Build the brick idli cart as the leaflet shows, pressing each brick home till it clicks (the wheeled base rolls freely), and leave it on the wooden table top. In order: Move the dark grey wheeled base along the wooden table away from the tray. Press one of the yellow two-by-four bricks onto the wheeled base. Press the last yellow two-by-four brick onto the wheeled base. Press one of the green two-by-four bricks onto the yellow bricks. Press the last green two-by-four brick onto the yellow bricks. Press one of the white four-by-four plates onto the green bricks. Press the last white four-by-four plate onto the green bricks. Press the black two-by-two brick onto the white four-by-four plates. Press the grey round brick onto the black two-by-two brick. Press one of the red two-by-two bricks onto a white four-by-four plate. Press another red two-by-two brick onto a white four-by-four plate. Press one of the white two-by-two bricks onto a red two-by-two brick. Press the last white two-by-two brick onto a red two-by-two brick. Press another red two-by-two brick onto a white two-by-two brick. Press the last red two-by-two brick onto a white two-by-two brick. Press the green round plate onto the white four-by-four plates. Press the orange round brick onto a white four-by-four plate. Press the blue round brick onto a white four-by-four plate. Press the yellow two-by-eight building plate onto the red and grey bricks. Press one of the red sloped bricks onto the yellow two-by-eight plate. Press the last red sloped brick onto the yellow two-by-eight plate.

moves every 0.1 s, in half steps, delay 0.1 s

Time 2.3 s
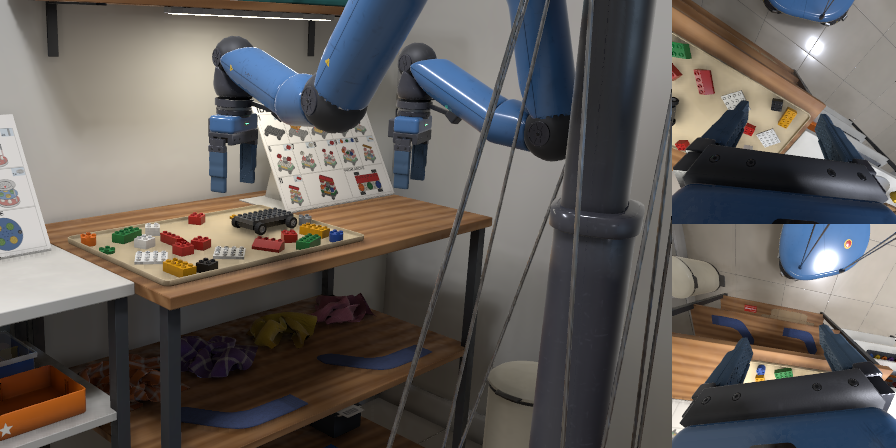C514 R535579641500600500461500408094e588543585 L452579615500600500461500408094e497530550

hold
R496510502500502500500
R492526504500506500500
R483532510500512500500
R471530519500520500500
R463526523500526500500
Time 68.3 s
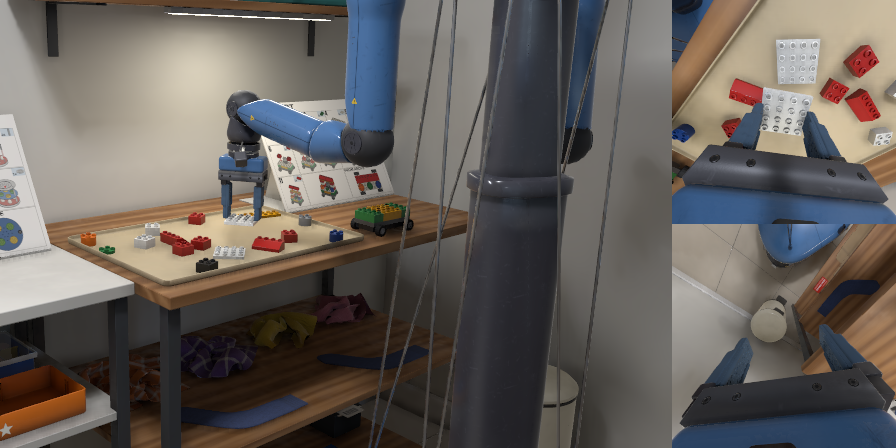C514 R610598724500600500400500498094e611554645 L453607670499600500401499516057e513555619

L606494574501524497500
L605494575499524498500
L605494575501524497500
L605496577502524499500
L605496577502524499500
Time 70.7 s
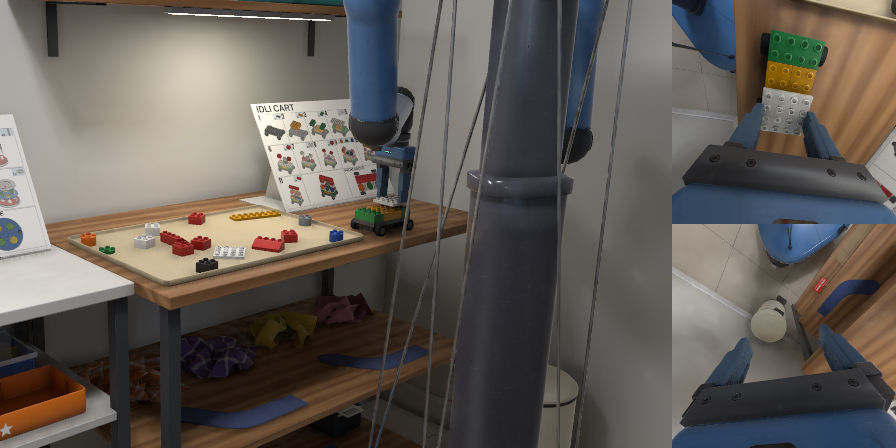C514 R610598724500600500400500499094e611554645 L534606727500600500430500572057e517550650

L501506504
L501508504
L501506502
L500506500
L500506500
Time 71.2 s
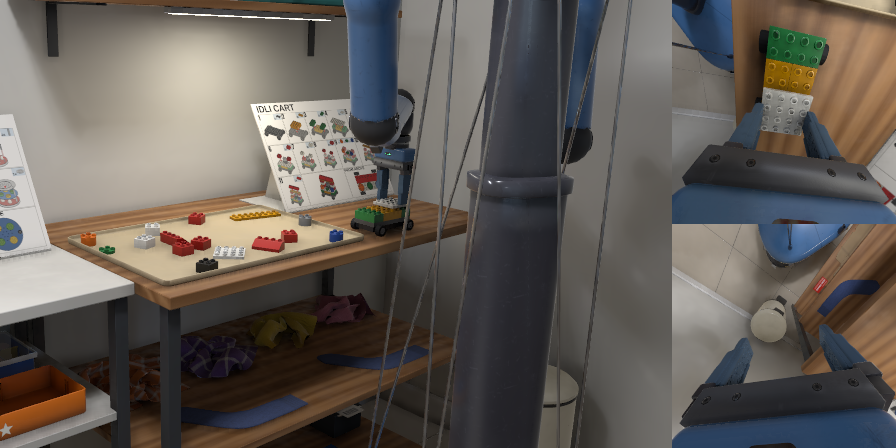C514 R610598724500600500400500499094e611554645 L534607728500600500430500572057e517550650

hold
L501504497
L503504497
L502504495
L501506497
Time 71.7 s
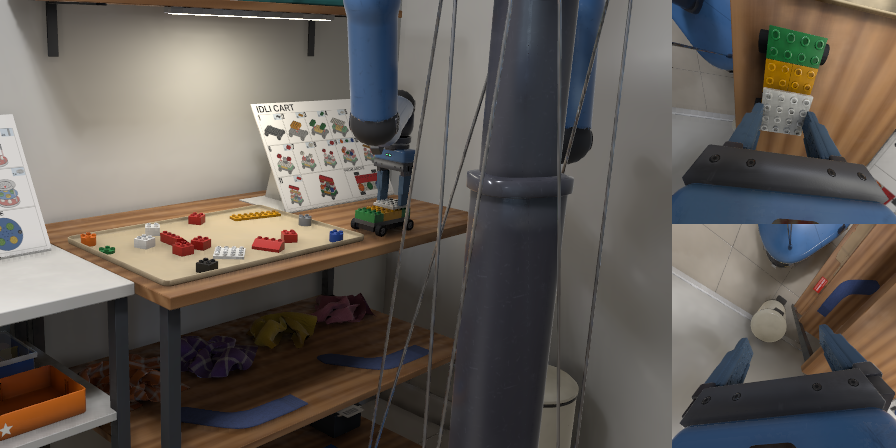C514 R610598724500600500400500498094e611554645 L535608728499600500430499572057e517550650

L499510498
L499520498
L499530498
L497542497497500499500
L495550493
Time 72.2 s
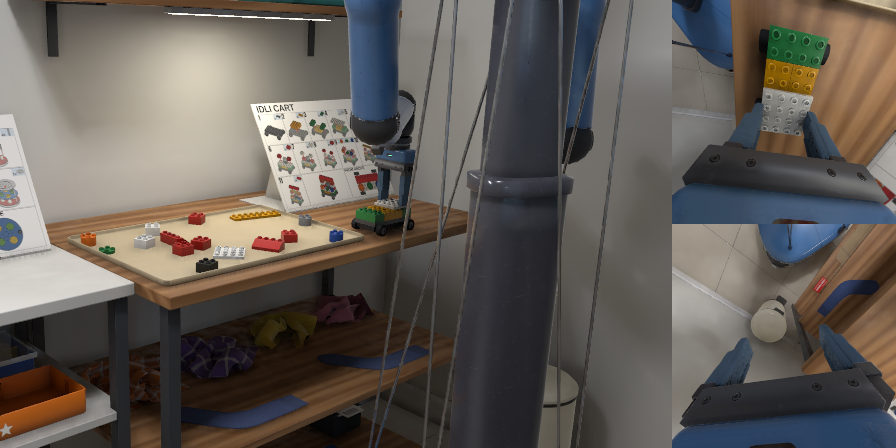C514 R610598723500600500400500499094e611554645 L535608728500600501430499572057e517549651

L493552492496500501500
hold
hold
hold
hold
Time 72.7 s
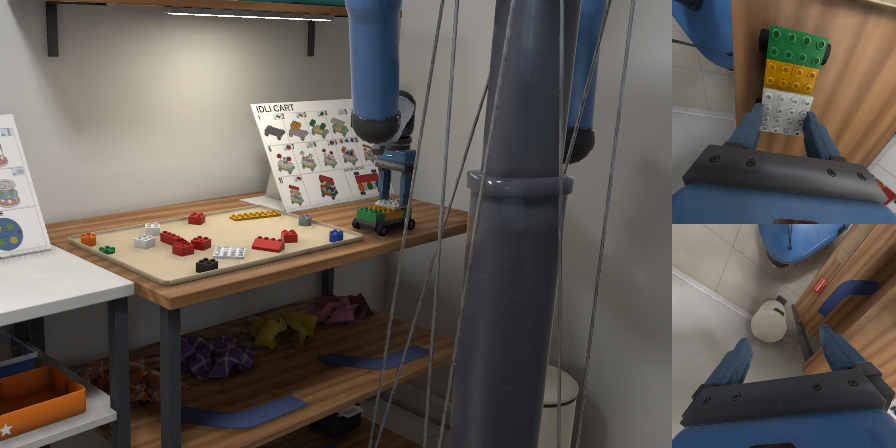C514 R610598723500600500400500499094e611554645 L536608729501600501430500572057e517549652

hold
hold
hold
L492548490
L493526492498500501500
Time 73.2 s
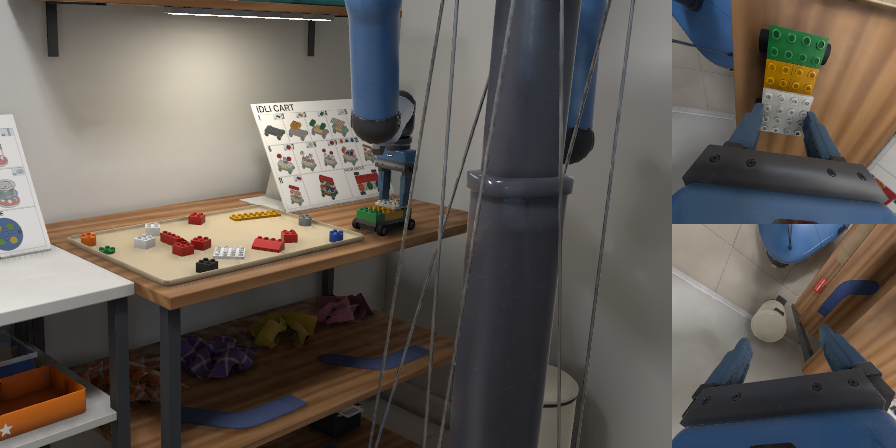C514 R610598723500600500400500499094e611554645 L536608729501600501430500572057e517549652

L493502492
L496492495
L499486498
L501488497
hold
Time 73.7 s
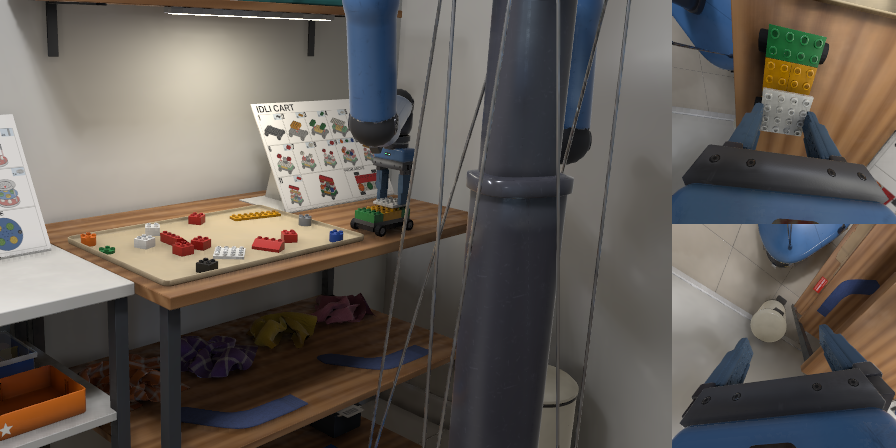C514 R610598724500600500400500498094e611554645 L534607728500600500430501571057e517550650

hold
hold
hold
hold
hold
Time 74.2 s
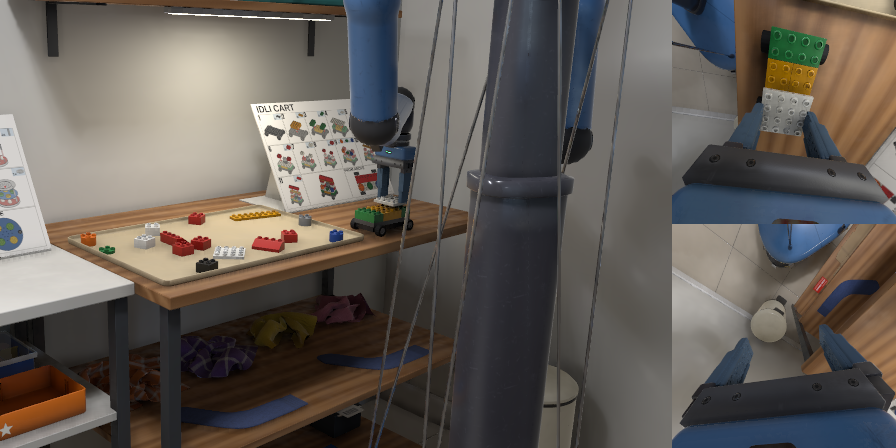C514 R610598724500600500400500498094e611554645 L535606728500600500430500572057e517550650

L497502499
L496506501
L498508501
L500506500
L500506500
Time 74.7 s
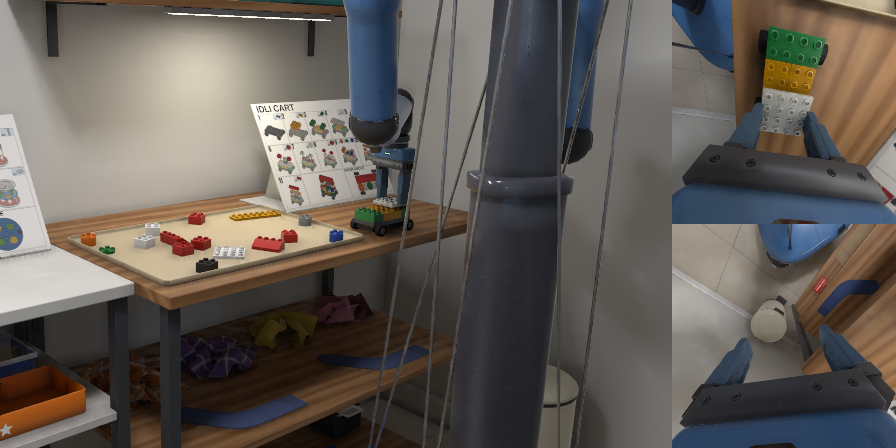C514 R610598724500600500400500499094e611554645 L534607728500600500430500572057e517550650

L500506500
L502504499
L503504497
L502504495
L502504495
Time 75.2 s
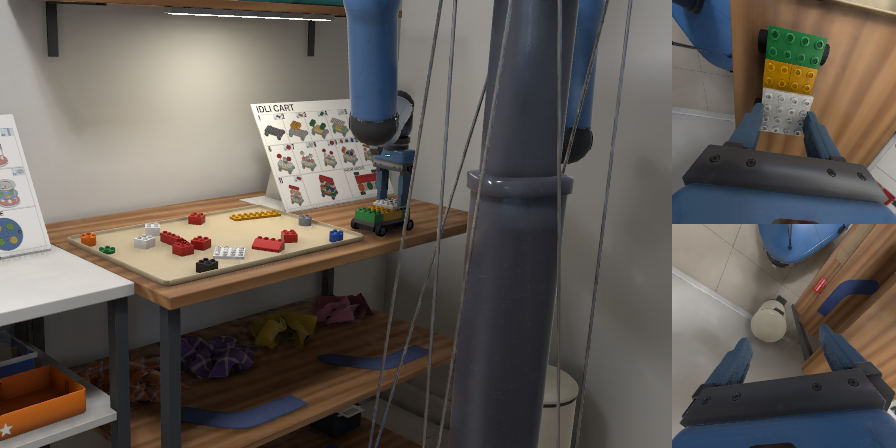C514 R610598724500600500400500498094e611554645 L534608728500600500430500571057e517550650

L501506497
L500510500
L498520501
L496528500
L495540498
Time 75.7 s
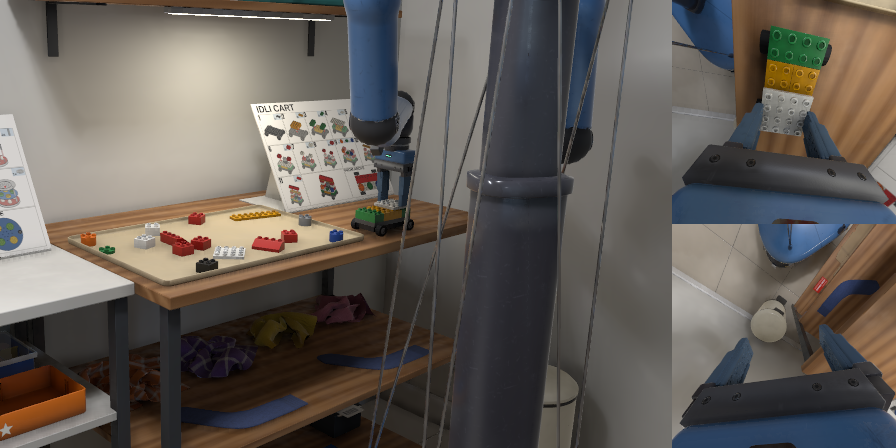C514 R610598723500600500400500499094e611554645 L535608728501600500430500571057e517550650

L495550498496502501500
L492552497
hold
hold
hold
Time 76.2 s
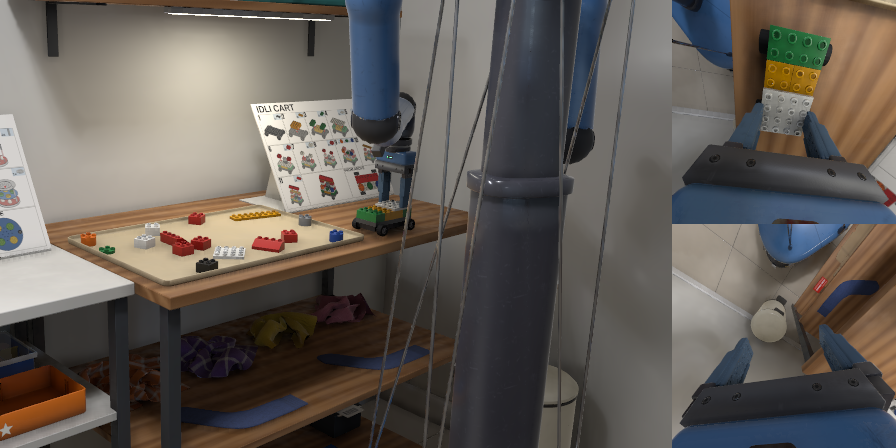C514 R611598723500600500400500499094e611554645 L536609729500600501430500572057e517549652

hold
hold
hold
hold
hold
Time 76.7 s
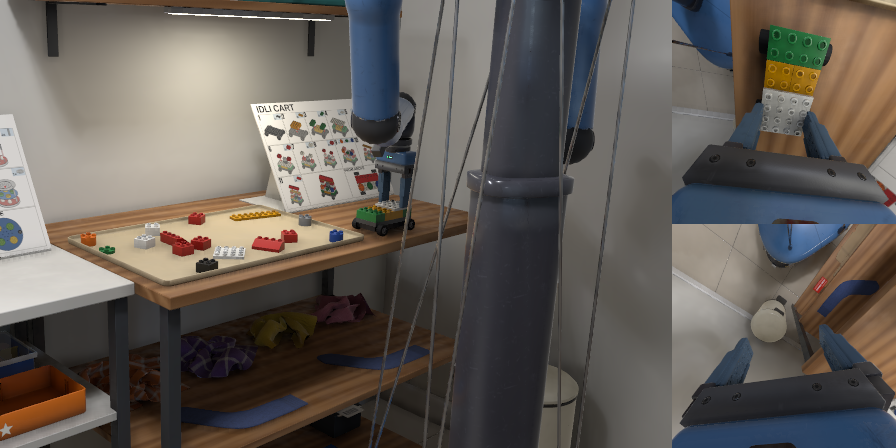C514 R611598723500600500400500499094e611554645 L536609729500600501430500572057e517549652

L489524494498500501500
L489504494498500501510
L495500498498500501509
L498500501500500500500
L500500500
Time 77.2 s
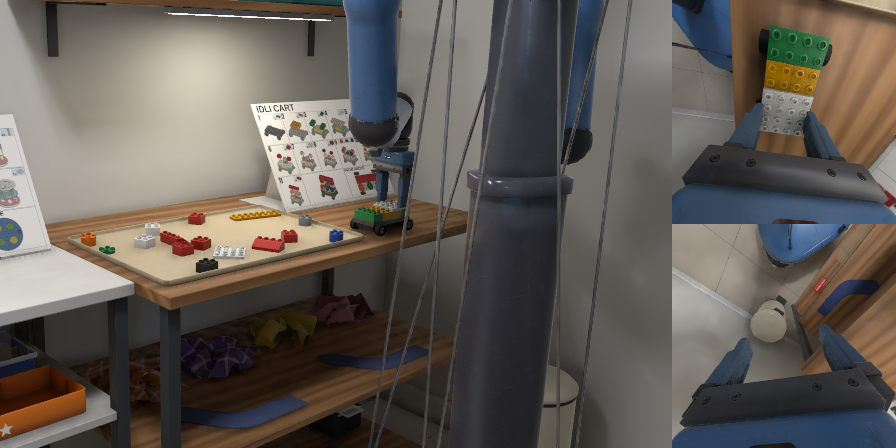C514 R610598724500600500400500498094e611554645 L534609728500600500430500572057e517550650

hold
hold
L499498498
L497490497
L491484493500498500500
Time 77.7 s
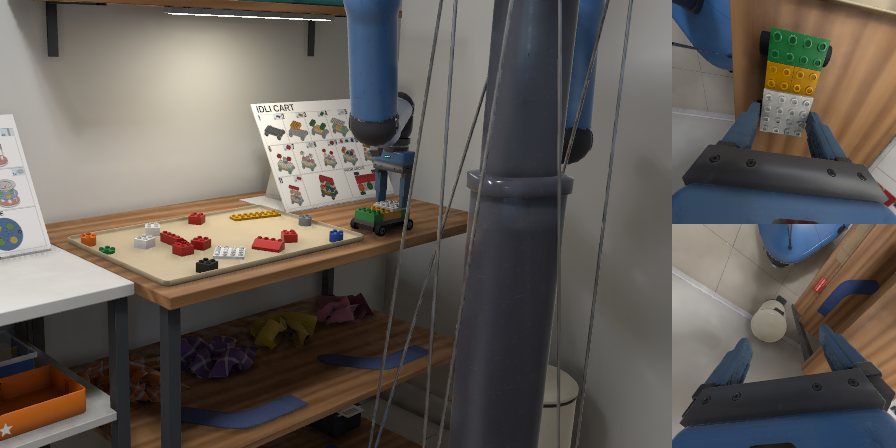C514 R610598724500600500400500498094e611554645 L534609728500600500430500572066e517550650

L477482481500494500500
L462482468500490500500
L445482453500484500500
L432486441500480500508
L419494431500478500500
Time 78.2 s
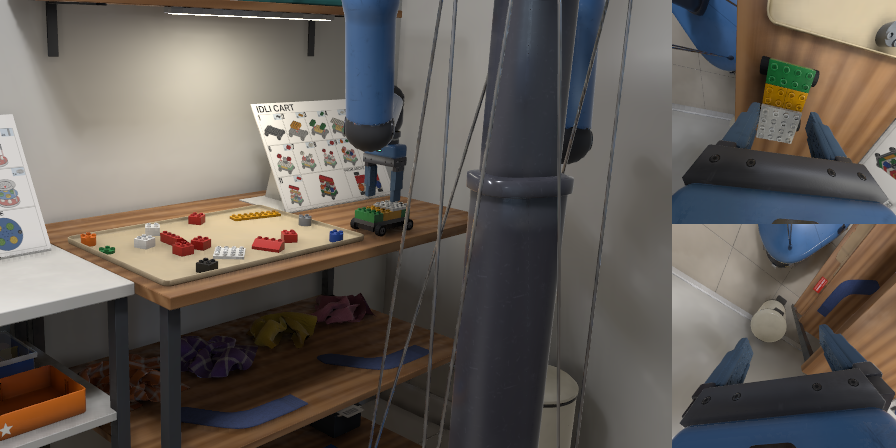C514 R610598724500600500400500498094e611554645 L526604721500600500425500566066e513552642

L411500425498476501500
L407506421498474501500
L407510421500474500500
L407514421501474502500
L407516421499474503500
